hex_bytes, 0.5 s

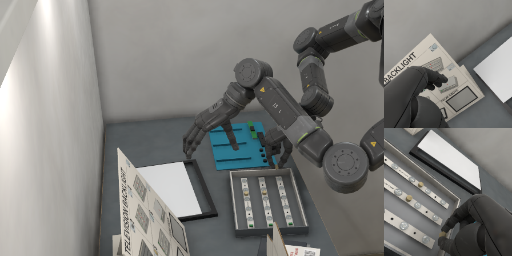R 201 971 1624, -6 100 0, -100 -6 -3, 0, tips 15 36 124, 17 57 126, 7 45 63, -10 43 56, -22 42 51. L 11 773 1382, 0 100 0, 100 0 9, 96, tips 15 12 123, 21 -106 124, 4 -106 125, -13 -107 122, -28 -104 102. Base. Camera 1827, -2 46 89, 100 5 0

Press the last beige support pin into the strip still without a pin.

BAC7C58887E8807847FFB8008008008008008008008008008008008008008008007F4800801800800800000800800800800800800800800800800800800800800800800800800
